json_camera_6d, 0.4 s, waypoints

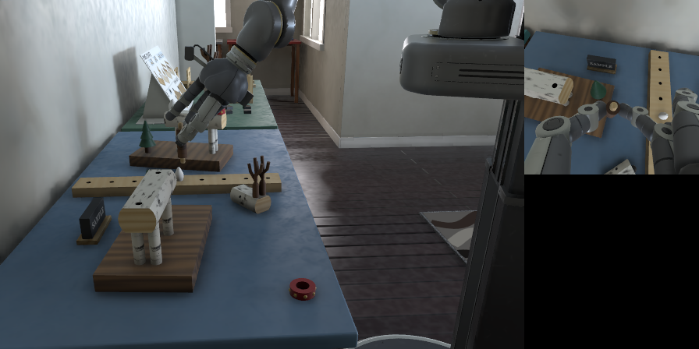R -162 -85 914, -63 76 16, -19 -35 92, 13, tips 0 -18 175, 30 102 174, 0 18 177, -30 96 176. Camera 438, 0 -93 -36
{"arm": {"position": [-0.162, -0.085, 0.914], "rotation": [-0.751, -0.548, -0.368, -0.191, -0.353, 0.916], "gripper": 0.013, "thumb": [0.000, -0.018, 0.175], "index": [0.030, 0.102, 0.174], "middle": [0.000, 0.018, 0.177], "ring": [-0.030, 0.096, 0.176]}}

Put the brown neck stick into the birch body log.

{"arm": {"position": [-0.170, -0.087, 0.816], "rotation": [-0.751, -0.545, -0.373, -0.197, -0.354, 0.914], "gripper": 0.000, "thumb": [0.000, 0.005, 0.164], "index": [0.030, 0.108, 0.170], "middle": [0.000, -0.018, 0.158], "ring": [-0.030, 0.095, 0.176]}}
